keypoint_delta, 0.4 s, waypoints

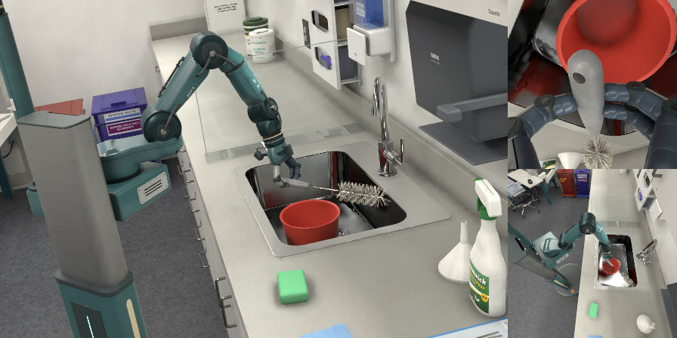R 4 762 1643, 23 96 -16, 57 0 82, 17, tips 0 -18 108, 10 13 108, -10 14 109. Camera 847, -5 39 92, 99 13 0

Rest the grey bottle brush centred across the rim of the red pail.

R472525604496499502487499472t500515490i500490497m500489494
